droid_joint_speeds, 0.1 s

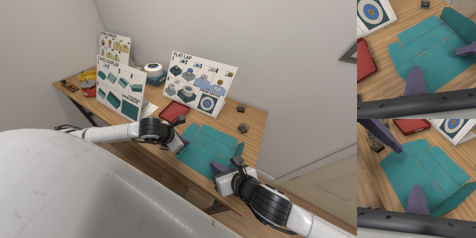R joints 49 39 -89 128 -160 61 50, 379 -2 836, 44 47 -77, 73 -69 0, 0. L joints 17 49 -44 133 -150 73 33, 411 147 853, 49 -27 -83, -48 -88 0, 0. Torso joints 392. Base. Head 29 49. Camera 138 38 1358, 57 32 -75, 49 -87 0

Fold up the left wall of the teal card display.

[-0.14, 0.00, -0.05, -0.14, -0.17, -0.15, 0.00, 1.00, 0.07, -0.10, 0.15, -0.17, -0.09, 0.36, 0.38, 1.00, 0.000, 0.000, 0.000, 0.00, 0.00, 0.00]
